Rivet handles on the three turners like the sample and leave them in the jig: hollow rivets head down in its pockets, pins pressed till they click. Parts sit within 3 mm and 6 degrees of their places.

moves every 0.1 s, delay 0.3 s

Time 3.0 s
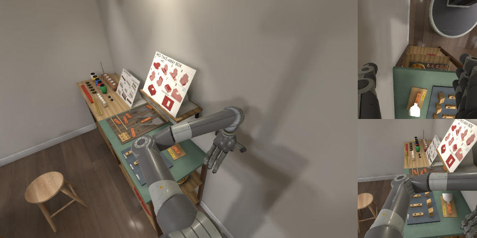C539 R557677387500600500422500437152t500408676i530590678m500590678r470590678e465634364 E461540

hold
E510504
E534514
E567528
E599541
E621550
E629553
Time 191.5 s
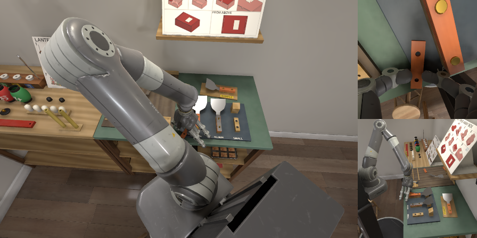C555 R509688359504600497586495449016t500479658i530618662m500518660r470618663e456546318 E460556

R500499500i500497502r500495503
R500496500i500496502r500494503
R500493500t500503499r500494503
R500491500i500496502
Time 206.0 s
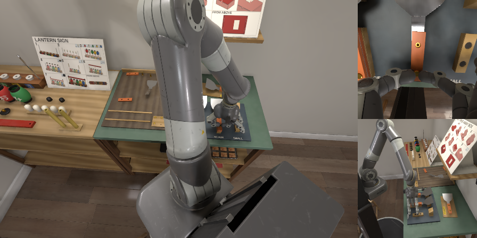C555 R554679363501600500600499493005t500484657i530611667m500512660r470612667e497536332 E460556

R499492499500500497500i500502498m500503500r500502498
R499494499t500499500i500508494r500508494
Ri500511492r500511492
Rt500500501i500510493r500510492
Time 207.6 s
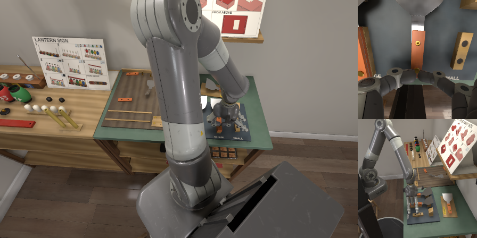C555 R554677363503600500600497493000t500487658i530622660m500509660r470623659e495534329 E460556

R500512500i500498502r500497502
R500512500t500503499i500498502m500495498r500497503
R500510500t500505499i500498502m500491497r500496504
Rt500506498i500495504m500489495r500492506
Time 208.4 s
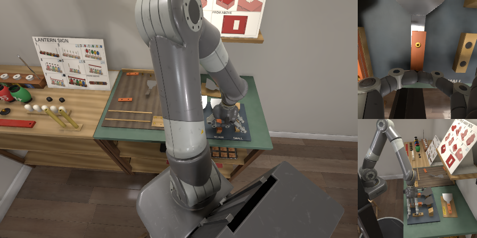C555 R554681363503600500600497493000t500489655i530615665m500507658r470614666e496536332 E460556

Rr500504497
R500501500t500502500i500501499m500494498r500510493
R500495500t500496502i500510493m500503501r500516488
R500489500t500492502i500512492m500510502r500515489
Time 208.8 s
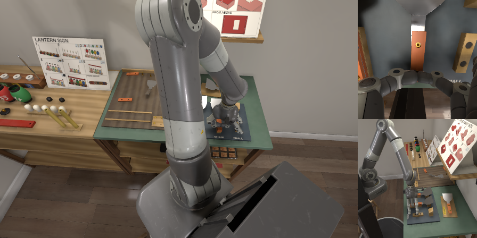C555 R554680363503600500600497493000t500489655i530608670m500507658r470604673e496536332 E460556

R498485500500501500500i500511491
R488486502500504500500m500507501
R477490506500507500500i500505496r500505496e479498488
R464494509500508500500r500505496e472501488
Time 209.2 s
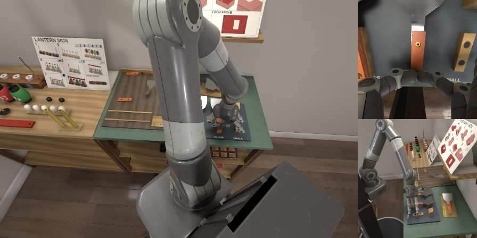C555 R554677363503600500600497492005t500484657i530617664m500512659r470615665e494534328 E460556

R454498511500507500500i500504497r500505496
R450500511500507501500i500505496r500504496
R450501511500508501500i500504496r500503497
R451501511500508501500
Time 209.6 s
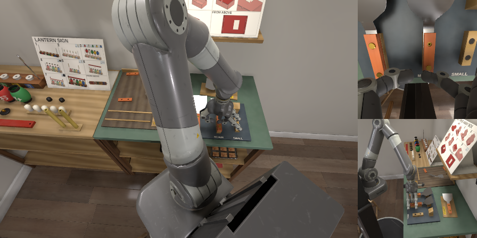C555 R541673366503600500598497482012t500481658i530620661m500517660r470621661e483534322 E460556

R451500511500508501500i500503497
R451500512500508501500i500505496
R450500512500508501500
R450500511500508501500i500503497
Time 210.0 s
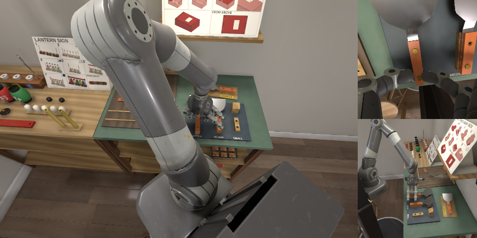C555 R520673371503600500596497471013t500481658i530621660m500517660r470624657e469537316 E460556

R450500512500509502500
R451501512501508502500
R453503511501507501500
R460510509500508501500
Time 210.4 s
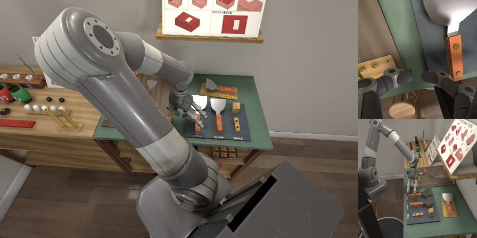C555 R497673376503600499591497458013t500481658i530625657m500517660r470624657e456542310 E460556

R471517507500508501500
R486518505500506501500
R496514501
R501507500
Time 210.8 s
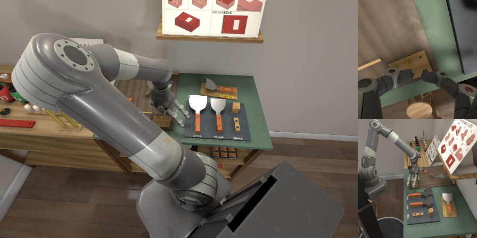C555 R478676381502600499585498447013t500481658i530625657m500517660r470624657e446550308 E460556

R501502500
hold
hold
R501506500
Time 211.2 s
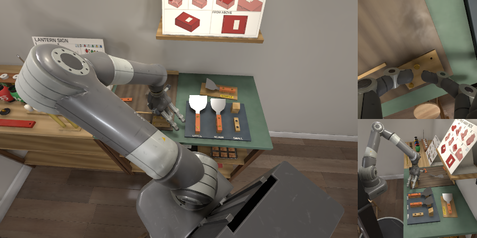C555 R476681381501600499583499444013t500481658i530625657m500517660r470624657e444553310 E460556

R501513500
R500514500
R500511500
R501506500
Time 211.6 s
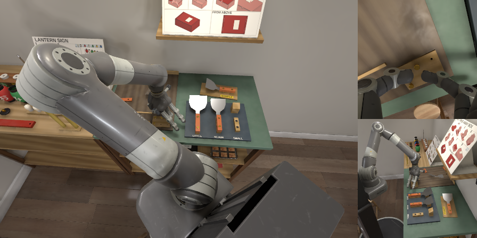C555 R476683381501600499583499444013t500481658i530625657m500517660r470624657e444554311 E460556

hold
R500500500
Rt500504500m500496500
Rt500505500m500495500
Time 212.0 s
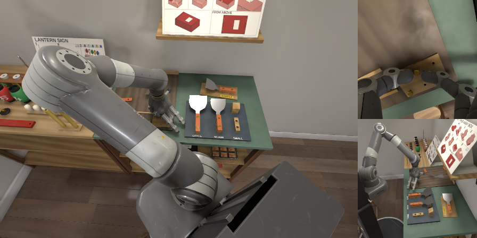C555 R476687381501600499583499444013t500481658i530625657m500517660r470624657e443555313 E460556

Rm500495500
Rt500504500m500495500
Rt500499500i500499501m500499500
Rt500500499i500495505m500498498r500495504
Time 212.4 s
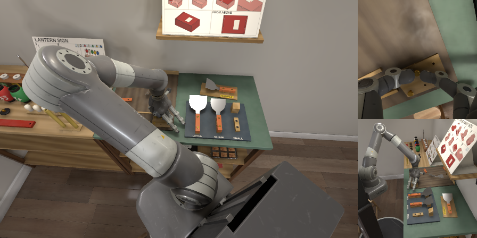C555 R476687381501600499583499444006t500484658i530625657m500513660r470624657e443555313 E460556

Ri500493506r500493506
Rt500502499i500493506m500497499r500492506
Ri500495504r500493506
Ri500495504r500493505
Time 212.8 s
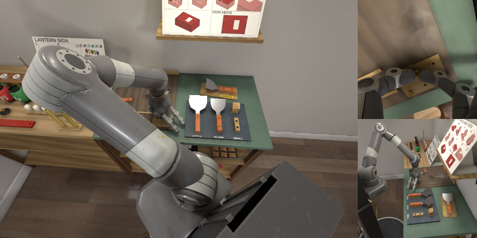C555 R476687381501600499583499444005t500484658i530621660m500512660r470621660e443555313 E460556

hold
R500499500
R500493500
R500485500
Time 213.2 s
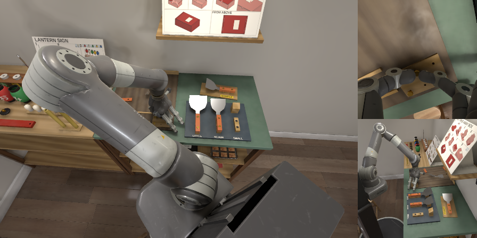C555 R476687381501600499583499444005t500484658i530615665m500512660r470612667e443555313 E460556

R500475500501498500500
R502468500500495500500
R515467499500492500500
R529471499500491500500
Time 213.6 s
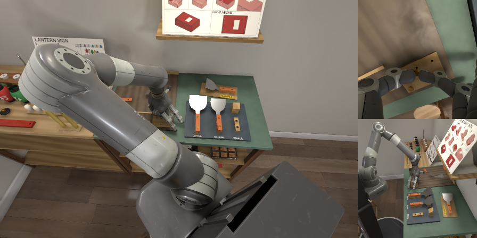C555 R476681381501600500583499445005t500484658i530614666m500512660r470611667e445552309 E460556

R540481498499491500500
R547492497499492500500
R550498497500493500500
R551499497500493500500
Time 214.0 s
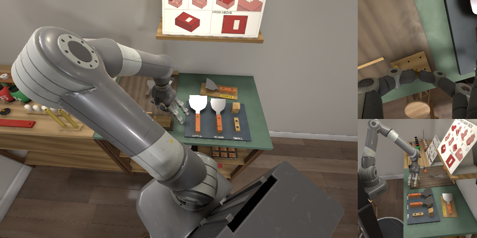C555 R490668381501600500591499458005t500484658i530614666m500512660r470611667e455542307 E460556

R551500497500493500500
R550500498500493499500
R550500497500493499500
R549500497500493499500
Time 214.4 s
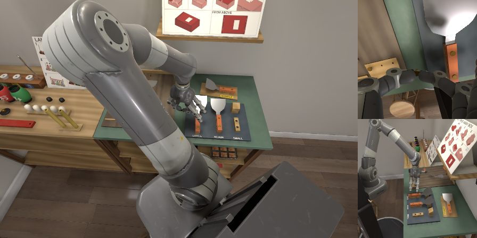C555 R509668379500600500594500467005t500484658i530614666m500512660r470611667e468537315 E460556

R550500497500493499500
R550500497500493499500
R550501497500493500500
R548503497500493500500
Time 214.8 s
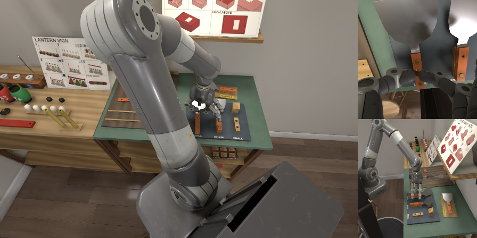C555 R532668378500600500597500477005t500484658i530614666m500512660r470611667e480535323 E460556

R537510498500493499500
R524517499500493499500
R511517500
R503513500501499500500
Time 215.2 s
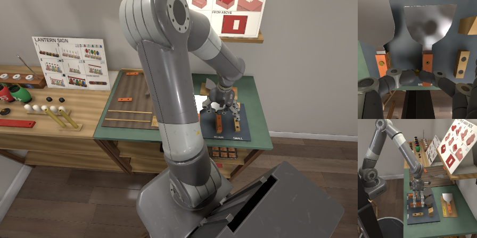C555 R551670376500600500599500488005t500484658i530614666m500512660r470611667e491537331 E460556

R499507499
hold
hold
hold
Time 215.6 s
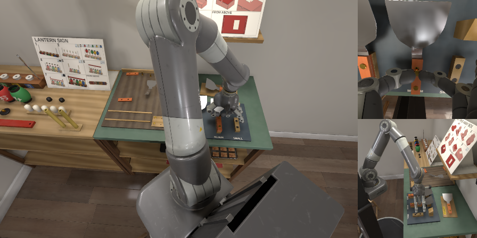C555 R555676376500600500600500492005t500484658i530614666m500512660r470611667e495539336 E460556

R501501500
R501502500
R500503500
R500503500
R500503500
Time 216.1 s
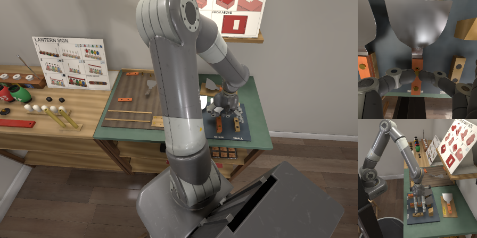C555 R555676376500600500600500492005t500484658i530614666m500512660r470611667e495539337 E460556

R500503500
hold
hold
R500502500m500496497
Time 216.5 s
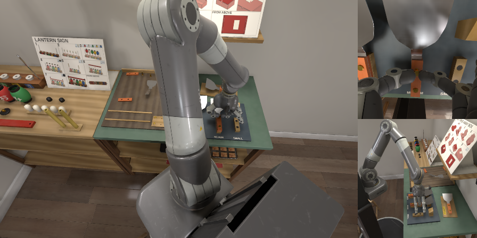C555 R555678376500600500600500492004t500484658i530614666m500512660r470611667e495540338 E460556

R500504500t500503499m500495497
R500506500
R500506500
R500505500i500500499
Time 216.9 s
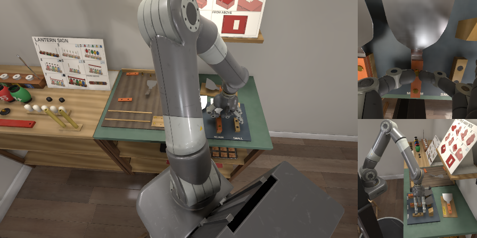C555 R555678376500600501600500492004t500484658i530614666m500512660r470611667e495540338 E460556

Rt500502499m500496498
R500502500t500501500i500501500m500498500
R500501500t500499500i500501500m500501500
Rt500498500m500502500
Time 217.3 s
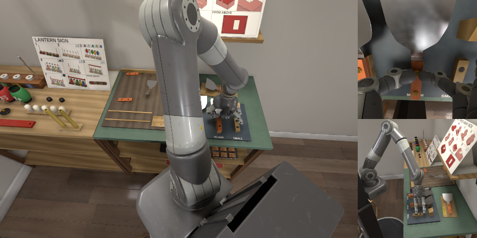C555 R555679377500600501600500492004t500485657i530613666m500512659r470611667e496540339 E460556

R500500500t500496500m500504500
R500496500500499498500
R499492499500499496500t500498500i500501499r500502498
R499493499i500506495r500508495
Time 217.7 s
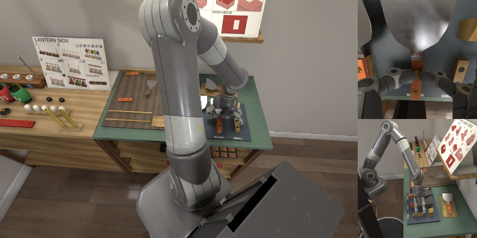C555 R555679376500600500600500492008t500483657i530614666m500514659r470611667e495540339 E460556

Rt500500501i500508493r500510493
Ri500508494r500509493
Ri500505496r500505496
Rt500504500i500504497m500496500r500504496
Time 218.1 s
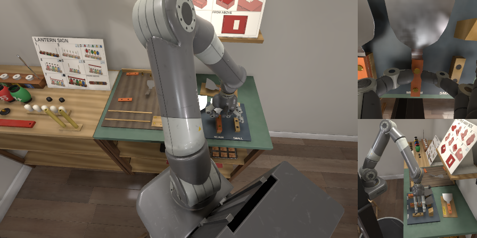C555 R555677376504600501600497493012t500481657i530619662m500516660r470619662e493539336 E460556

Rt500505500
Rt500505500m500496501r500502498
Rt500504500m500496500
Rt500504500m500495500
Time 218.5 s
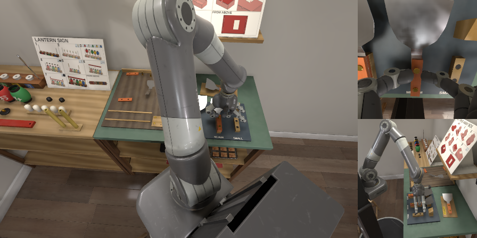C555 R555677376503600500600497493009t500483658i530625657m500515660r470623659e493539336 E460556

Rt500504500m500495500
R500501500t500504500
R500505500t500501499i500500499m500498499r500499501
R500509500t500502499i500497502m500496498r500494505
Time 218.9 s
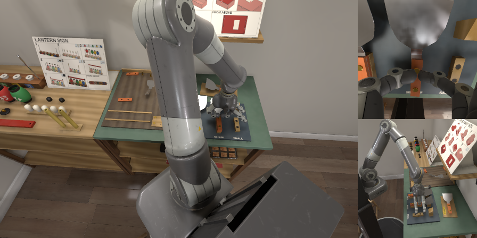C555 R555677376503600500600497493000t500488658i530624658m500509660r470625657e493539336 E460556

R500511500i500496503r500493506
R500512500t500504499i500498502m500493497r500492506
R501511500499500500500t500506498i500498501m500489495r500492506
Rt500506497i500497502m500488494r500492506
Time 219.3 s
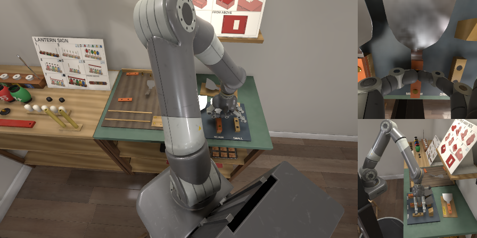C555 R555679377503600501600497493000t500489657i530619662m500508659r470621660e494540338 E460556

Ri500494504m500489495r500492505
Ri500492505r500492505
Ri500492505r500492505
Ri500492505r500492505
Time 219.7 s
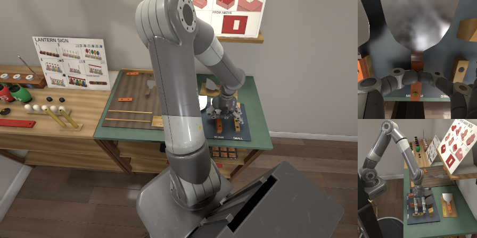C555 R555680377503600500600497493000t500490656i530614666m500507658r470612667e494541339 E460556

R500505499i500493504r500493504
R500501499t500502500i500501499m500494498r500502499
R500496499t500496502i500514491m500503501r500515490
R500489500t500492502i500520486m500509502r500516490
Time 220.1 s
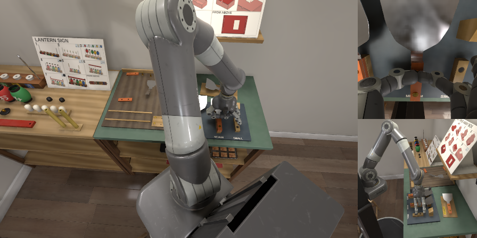C555 R555680377503600500600497493000t500489655i530605672m500507658r470602673e494541339 E460556

R498483501t500492501m500509501r500516489
R490481505502501500500r500512490
R480481512503502499500i500505496e484492481
R469487518503502499500e477497486
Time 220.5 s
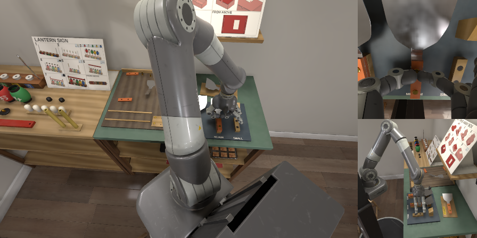C555 R554676376503600500600497493007t500484657i530619662m500514660r470617663e493539336 E460556

R459495524503501500500i500505496r500505496
R456499526502501500500r500505496
R456500525503502500500
R456500525504502500500
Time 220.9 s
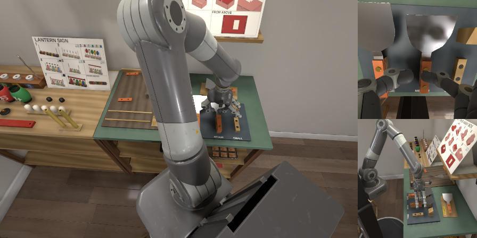C555 R544670383504600504599496490013t500481657i530623659m500517660r470620661e484537329 E460556

R456500525503501500500i500502498
R456500526503501500500
R456501526503501500500
R456500525504501500500i500503497
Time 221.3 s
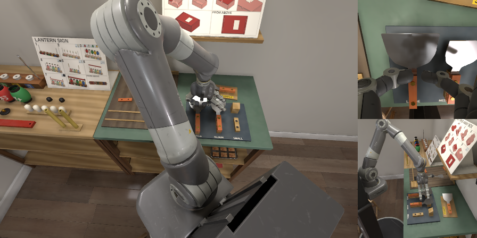C555 R524670394505600508599496487013t500480657i530623659m500517660r470624657e473540327 E460556

R456500525504502500500
R456500526504502500500
R457500526503501499500
R456500525503501499500
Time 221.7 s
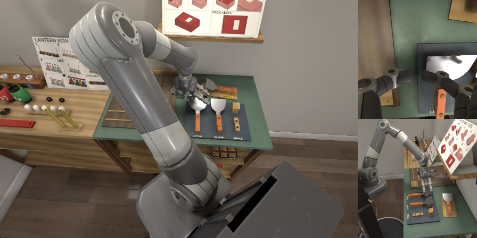C555 R505670406506599513599496485013t500480657i530623659m500517660r470625657e462546325 E460556

R456500525504501500500
R457500525504501500500
R457500526504501500500
R456501526504502500500
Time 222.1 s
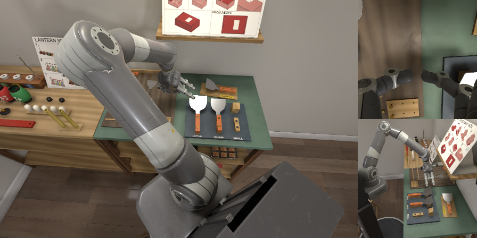C555 R485670417508598517598495482013t500480657i530622659m500517660r470625657e452554325 E460556

R456501526504502500500
R460501529503501500500
R464503535504501500500e486531513
R473506541504502499500e491534520
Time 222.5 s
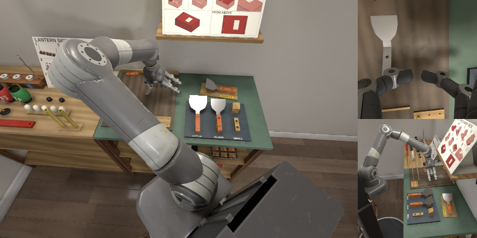C555 R466671429509597522598495479013t500480657i530622659m500517660r470625657e443564326 E460556

R481509544504502499500e498534527
R492510548504501500500
R500512549504501500500
R503512546504501500500
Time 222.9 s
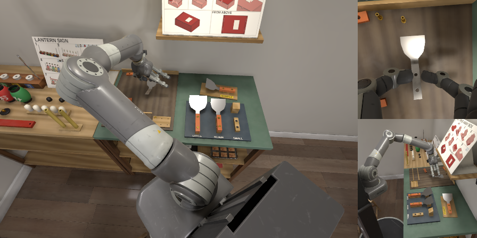C555 R451673448512596526597494476013t500480657i530622659m500517660r470625657e439578335 E460556

R504511540504501500500
R504509527
R503508515
R501504506502500501500
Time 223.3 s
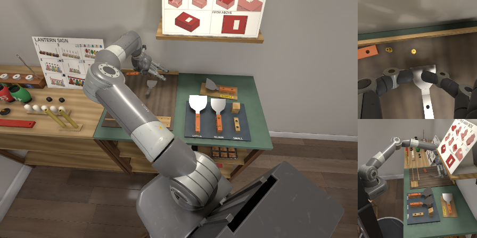C555 R451678465514594530596494474013t500480657i530622659m500517660r470625657e445593349 E460556

hold
hold
hold
hold
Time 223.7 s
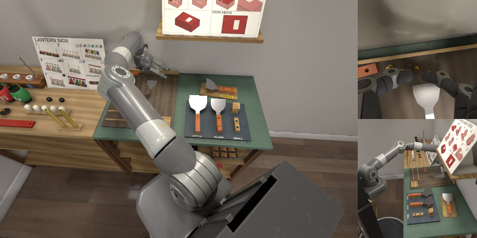C555 R451681471513594532596495474013t500480657i530622659m500517660r470625657e447596352 E460556

R501500500
hold
hold
R501499500
hold
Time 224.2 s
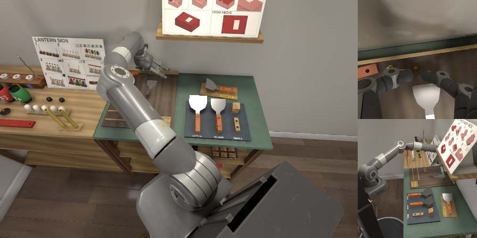C555 R452681471513594532596495474013t500480657i530622659m500517660r470625657e447595352 E460556

hold
hold
R500507500
R500514500
R500515500
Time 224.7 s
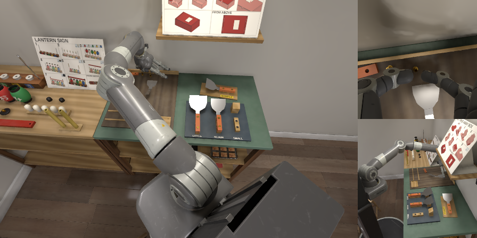C555 R452680471513594532596495474013t500480657i530622659m500517660r470625657e447595352 E460556

R500511500
R500506500
hold
R500500500
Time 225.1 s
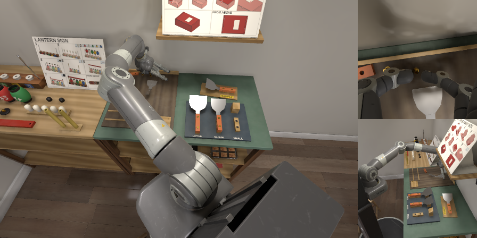C555 R452686471513594532596495474013t500480657i530622659m500517660r470625657e447598353 E460556

Rt500504500i500502498m500496500
Rt500505500m500495500
hold
Rt500504500i500503497m500495500
Rt500503500m500495500
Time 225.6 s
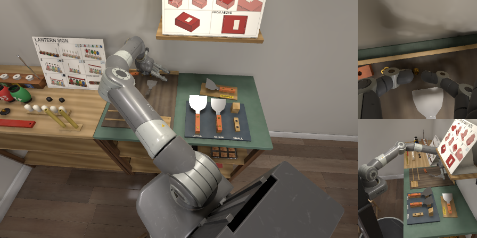C555 R452686471513594532596495474010t500482658i530622660m500515660r470625657e447598353 E460556

Rt500504500m500495500
Rt500499500m500499500
Rt500501499i500502498m500497498r500498501
Ri500499500r500496504
